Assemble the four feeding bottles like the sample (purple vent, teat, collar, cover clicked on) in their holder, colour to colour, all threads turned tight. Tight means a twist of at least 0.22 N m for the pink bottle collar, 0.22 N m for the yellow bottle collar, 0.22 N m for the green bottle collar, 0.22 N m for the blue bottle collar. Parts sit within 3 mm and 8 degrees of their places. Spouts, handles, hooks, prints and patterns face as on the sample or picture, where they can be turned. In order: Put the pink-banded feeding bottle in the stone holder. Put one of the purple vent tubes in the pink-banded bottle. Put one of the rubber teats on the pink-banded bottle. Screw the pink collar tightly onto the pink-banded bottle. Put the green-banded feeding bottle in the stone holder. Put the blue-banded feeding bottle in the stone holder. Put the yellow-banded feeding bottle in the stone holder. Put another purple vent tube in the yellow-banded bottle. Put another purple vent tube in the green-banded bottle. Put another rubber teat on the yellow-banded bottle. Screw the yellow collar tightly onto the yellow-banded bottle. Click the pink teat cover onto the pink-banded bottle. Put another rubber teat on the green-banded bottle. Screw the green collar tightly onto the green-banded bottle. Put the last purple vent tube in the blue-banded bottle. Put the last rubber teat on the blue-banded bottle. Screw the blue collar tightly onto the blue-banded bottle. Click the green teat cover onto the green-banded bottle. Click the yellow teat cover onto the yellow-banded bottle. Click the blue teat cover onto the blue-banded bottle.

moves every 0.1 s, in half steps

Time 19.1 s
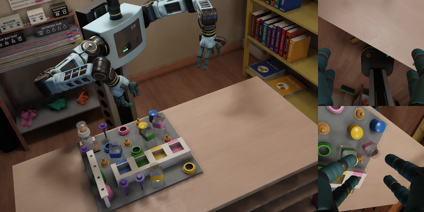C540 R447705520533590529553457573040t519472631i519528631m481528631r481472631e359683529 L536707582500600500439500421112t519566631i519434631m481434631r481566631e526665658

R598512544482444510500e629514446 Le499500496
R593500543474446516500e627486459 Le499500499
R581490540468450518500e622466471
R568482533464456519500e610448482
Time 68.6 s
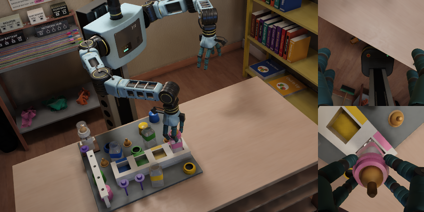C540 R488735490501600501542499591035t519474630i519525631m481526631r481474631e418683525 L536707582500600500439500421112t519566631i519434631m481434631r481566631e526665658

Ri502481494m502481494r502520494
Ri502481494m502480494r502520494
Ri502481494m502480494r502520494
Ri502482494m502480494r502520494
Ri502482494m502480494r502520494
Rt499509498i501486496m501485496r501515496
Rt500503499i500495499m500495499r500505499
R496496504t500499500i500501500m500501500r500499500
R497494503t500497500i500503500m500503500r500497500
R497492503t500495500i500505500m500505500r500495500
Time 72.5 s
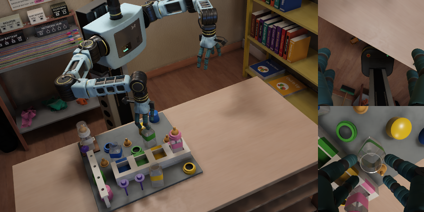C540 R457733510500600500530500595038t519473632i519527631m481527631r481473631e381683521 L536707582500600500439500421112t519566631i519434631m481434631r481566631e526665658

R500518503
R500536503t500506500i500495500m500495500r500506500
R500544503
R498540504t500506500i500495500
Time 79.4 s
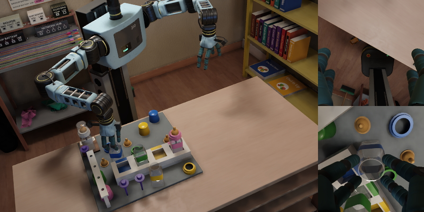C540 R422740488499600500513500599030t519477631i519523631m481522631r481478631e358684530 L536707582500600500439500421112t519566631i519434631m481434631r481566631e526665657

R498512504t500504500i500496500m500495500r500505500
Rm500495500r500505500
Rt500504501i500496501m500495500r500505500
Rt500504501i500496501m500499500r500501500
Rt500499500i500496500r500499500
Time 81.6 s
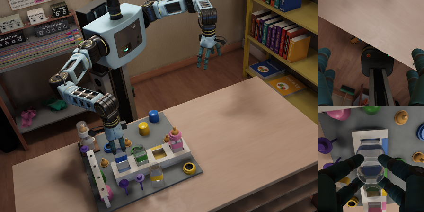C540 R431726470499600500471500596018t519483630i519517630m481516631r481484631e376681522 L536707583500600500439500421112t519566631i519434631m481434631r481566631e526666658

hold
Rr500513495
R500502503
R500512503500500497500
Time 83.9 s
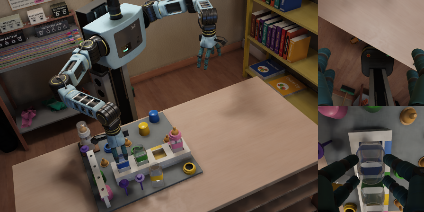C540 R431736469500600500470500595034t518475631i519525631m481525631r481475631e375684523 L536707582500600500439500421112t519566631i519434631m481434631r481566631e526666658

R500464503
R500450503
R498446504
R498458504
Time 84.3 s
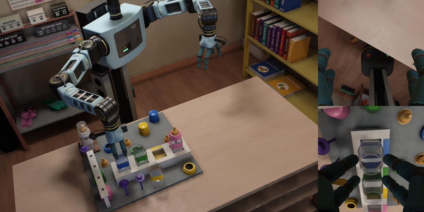C540 R431729469501600500470500595034t518475631i519525631m481525631r481475631e376683523 L536707582500600500439500421112t519566631i519434631m481434631r481566631e526666658

hold
R500488503
hold
hold
hold
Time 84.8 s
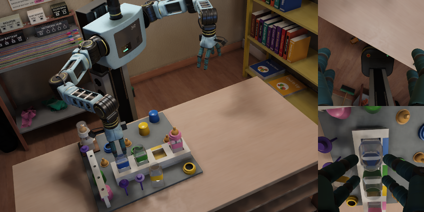C540 R431727469501600500470500595034t518475631i519525631m481525631r481475631e376682522 L536707582500600500439500421112t519566631i519434631m481434631r481566631e526666658

B501499500
B505492500
B513479500
B520467499
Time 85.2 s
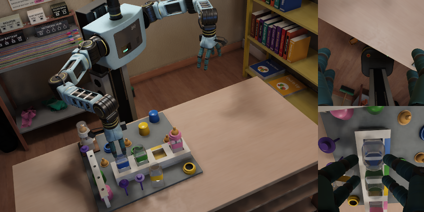C540 R431726467500600499470501595034t518475631i519525631m481525631r481475631e376682518 L536707580500600500439500421112t519566631i519434631m481434631r481566631e526666653

B522464499
B519469499
B511482500
hold
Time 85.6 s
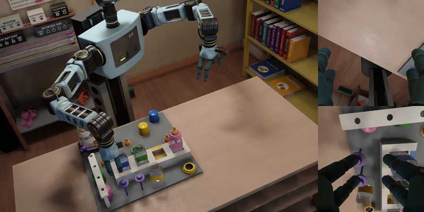C540 R429729448501600501471499596034t518475631i519525631m481525631r481475631e374682503 L533708560500600501439501421112t519566631i519434631m481434631r481566631e525666638

hold
hold
hold
hold
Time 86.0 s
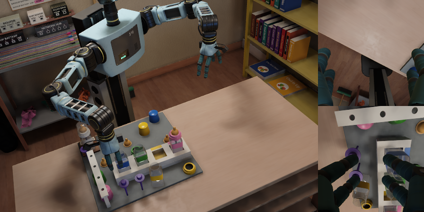C540 R429726452500600500470501595034t518475631i519525631m481525631r481475631e374682504 L534707565500600500439500421112t519566631i519434631m481434631r481566631e524666639

hold
hold
hold
R500494508500500500500
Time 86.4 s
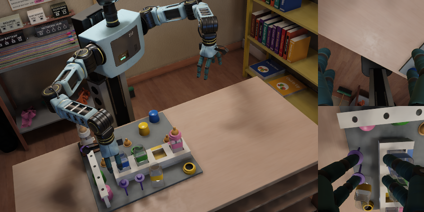C540 R429727450501600500470500596034t518475631i519525631m481525631r481475631e374682504 L534707563500600500439500421112t519566631i519434631m481434631r481566631e525666639

hold
hold
R528504504500502500500
R559508509500504500500
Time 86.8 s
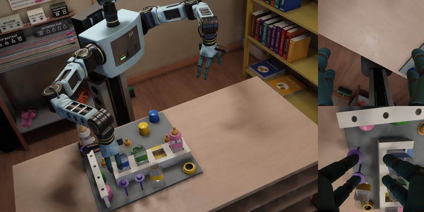C540 R430727450501600501471500596034t518475631i519525631m481525631r481475631e374682504 L534707563500600500439500421112t519566631i519434631m481434631r481566631e524666638

R596514514499506501500
R621518515499508501500t500498500i500502500m500502500r500498500
R636522517499510501500
R639522518500510500500
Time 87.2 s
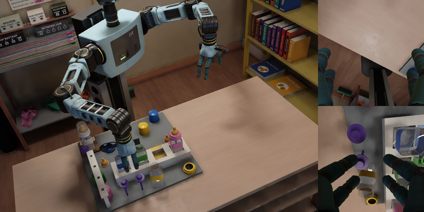C540 R446730452500600501474499597036t518473631i519526631m481526631r481474631e388682502 L534707563500600500439500421112t519566631i519434631m481434631r481566631e524666638

R625520517499508499500
R604516517499506499500 L498498504
R567510512
R535504509
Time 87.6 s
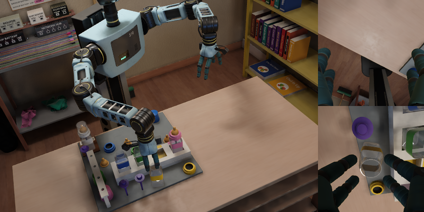C540 R464733454500600501478499598038t518473631i519527631m481527631r481473631e405683503 L534707563500600500439500421112t519566631i519434631m481434631r481566631e524665638

hold
hold
hold
hold
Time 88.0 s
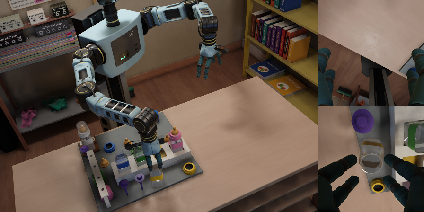C540 R466733454500600500478500598038t518473631i519527631m481527631r481473631e407683503 L534707563500600500439500421112t519566631i519434631m481434631r481566631e524665639

R501518504
R501534504t500505500i500494500m500495500r500505500
R501542504
R498538504t500505500m500495500r500505500
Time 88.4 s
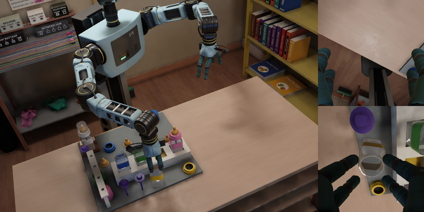C540 R466737454500600500478500598031t518476631i519523631m481524631r481476631e407685503 L534707563500600500439500421112t519566631i519434631m481434631r481566631e524665639

R498526504t500505500i500494500m500495500r500505500
Rt500505500i500494500m500495500r500505500
Rt500505500i500494500m500495500r500505500
Rt500501500i500499500m500495500r500505500
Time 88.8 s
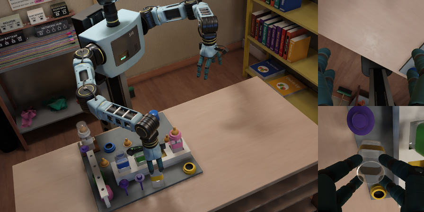C540 R466741454500600500478500598021t518481632i519518632m481519631r481481631e406686503 L534707563500600500439500421112t519566631i519434631m481434631r481566631e524665638

Rt500503499i500495498m500496499r500505499
Rt500508497i500487495m500489496r500512496
Rt500510496i500484494m500486494r500514494
Rm500487495
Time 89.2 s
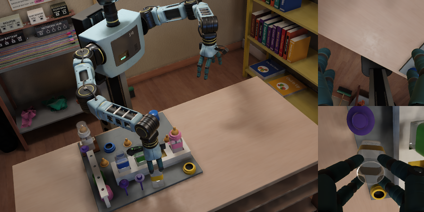C540 R466741454500600500478500598018t518483630i519517631m481517631r481482631e406686503 L534707563500600500439500421112t519566631i519434631m481434631r481566631e524665638

R498494504i500486495
R500470506
R501442513500496500500
R504414537500488500500
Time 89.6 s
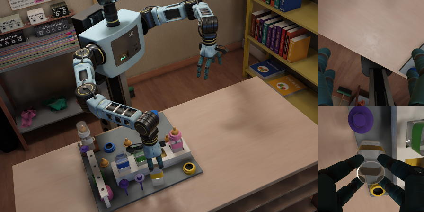C540 R466736455500600500477500597018t519483630i519517631m481517631r481483631e406685503 L534707563500600500439500421112t519566631i519434631m481434631r481566631e524665638

R506400567500482500500
R508420605500476500500i500485494m500487495r500513495
R510452634500474500500t500509497i500483493m500485494r500515494
R511486638500474500500t500511496i500481492m500483493r500517493
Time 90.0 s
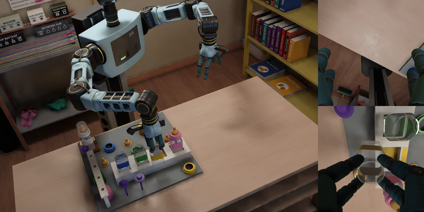C540 R468725470501600499465501594017t519483630i519517631m481517630r481483630e399681502 L534707563500600500439500421112t519566631i519434631m481434631r481566631e524665639

R509506624501478501500i500480492r500518493
R507510585m500483493
R503508548i500481492
hold
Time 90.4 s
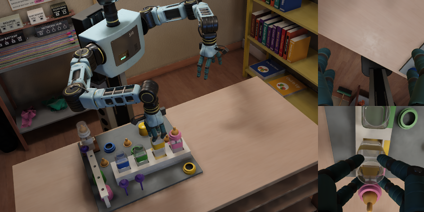C540 R469726483500600500458500591017t519483630i519516631m481517630r481483630e395682502 L534707563500600500439500421112t519566631i519434631m481434631r481566631e524665638

Rt500507498i500487495m500489496r500512496
hold
hold
R498508504r500513495
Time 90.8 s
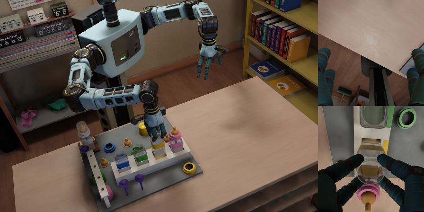C540 R469726483500600500458500591017t519483630i519516631m481517630r481482631e395683502 L534707563500600500439500421112t519566631i519434631m481434631r481566631e524665638

R498516504500498500500
R498520504
R499520501
R500526503
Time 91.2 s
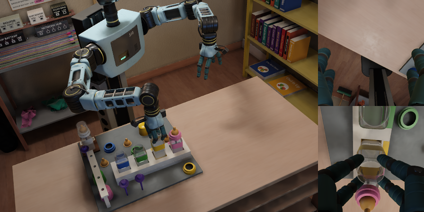C540 R469730483500600500458500591017t519483630i519516631m481517630r481482631e395683502 L534707563500600500439500421112t519566631i519434631m481434631r481566631e524665638

R500532503e499502499
R498534504e500502500
R498530504t499506498i500490496m500492497r500510496e499508501
R498520504t500502499i500497499m500497499r500503499e503508500
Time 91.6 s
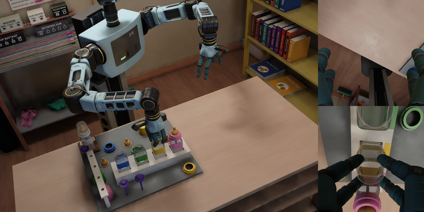C540 R469735483500600500457500590018t519483630i519517631m481517630r481482631e394684502 L534707563500600500439500421112t519566631i519434631m481434631r481566631e524665638

Rt500499500i500501500m500501500r500499500
Rt500497500i500503500m500503500r500497500
R500500503t500495500i500505500m500505500r500495500
Rt500493500i500508500m500507500r500494500
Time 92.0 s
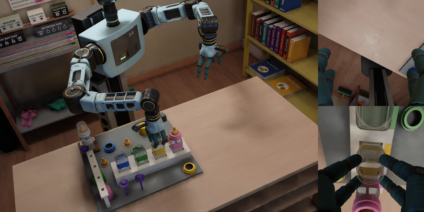C540 R469736484500600500457500591025t519479631i519520631m481521631r481478631e394685502 L534707563500600500439500421112t519566631i519434631m481434631r481566631e524665638

Rr500494500
Rt500497500i500504500r500497500
Ri500501500m500501500r500499500
hold
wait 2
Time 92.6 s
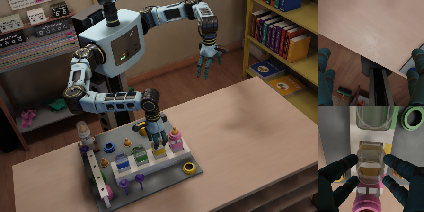C540 R469736483500600500457500591035t519475631i519525631m481525631r481474631e394685502 L534707563500600500439500421112t519566631i519434631m481434631r481566631e524665638

R499466499t500499500i500501500m500501500r500499500
R493436490500502500500
R479416462
R460424431500504500500
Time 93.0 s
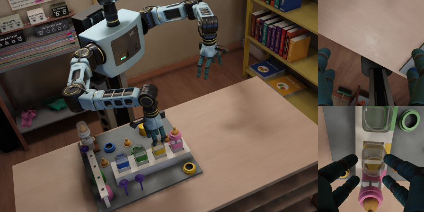C540 R467727480500600500458500591036t519474631i519526631m481526631r481474631e394683502 L534707563500600500439500421112t519566631i519434631m481434631r481566631e524665638

R445464399
R436510383499504499500
R432548376497504500500
R432566376497506500500
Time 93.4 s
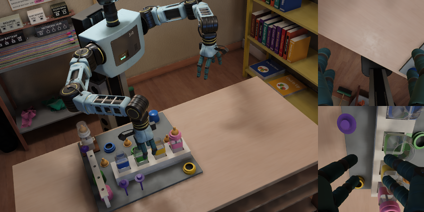C540 R458728462501600501460499592036t519474631i519526631m481526631r481474631e393682501 L534707563500600500439500421112t519566631i519434631m481434631r481566631e524665638

R439566390
R448558409
R464540441
hold
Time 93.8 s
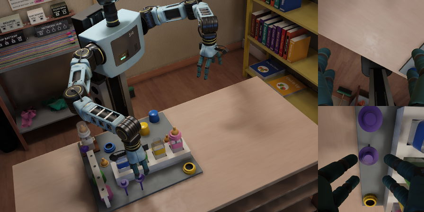C540 R451737448501600501462499592036t519474631i519526631m481526631r481474631e395685502 L534707563500600500439500421112t519566631i519434631m481434631r481566631e525665639

hold
hold
hold
hold
R501524501499502501500
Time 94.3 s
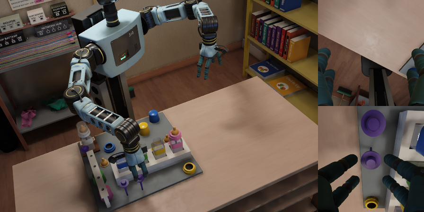C540 R450738447500600500462500592036t519474631i519526631m481526631r481474631e395685502 L534707563500600500439500421112t519566631i519434631m481434631r481566631e525665639

R503548503
R501560504
R501554504t500504500i500495500m500496500r500505500
R498534504
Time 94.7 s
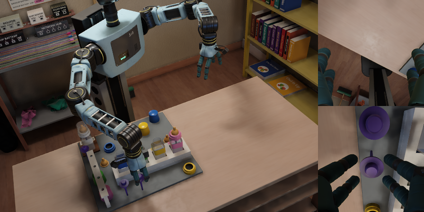C540 R450745447500600500462500593035t519474631i519526631m481525631r481474631e396688502 L534707563500600500439500421112t519566631i519434631m481434631r481566631e525665638

Ri500495500
R498504504500502500500t500504500i500495500m500496500r500504500
Rt500504500i500495500m500496500r500504500
Ri500495500r500504500
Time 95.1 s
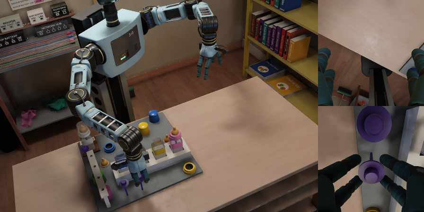C540 R450748447500600500463500593024t519479631i519519631m481521631r481480631e396689502 L534707563500600500439500421112t519566631i519434631m481434631r481566631e525665639

Rt500504500i500495500m500496500r500504500
Rt500504500i500495500m500496500r500504500
Ri500499500r500499500
Rt500499500i500501500m500499500r500499500
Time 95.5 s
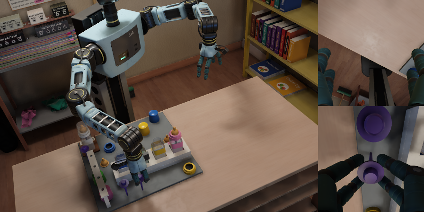C540 R450748447500600500463500593017t519483631i519516631m481517631r481482631e396689502 L534707563500600500439500421112t519566631i519434631m481434631r481566631e525665639

Rt500502499i500494498m500496499r500505498
R500496506t500505498i500489496m500492497r500511497
R506482516t500508497i500486494m500488495r500514495
R514464533i500488496m500489496r500512496
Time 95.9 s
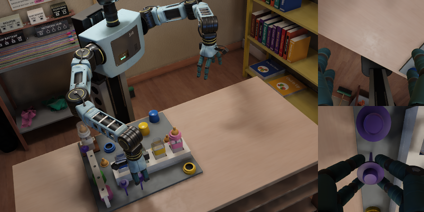C540 R450747447500600500463500593012t519485630i519513630m481515630r481485630e396689502 L534707563500600500439500421112t519566631i519434631m481434631r481566631e525665639

R525440552i500490496
R532420568i500491497
R538404581m500492498
R543394590
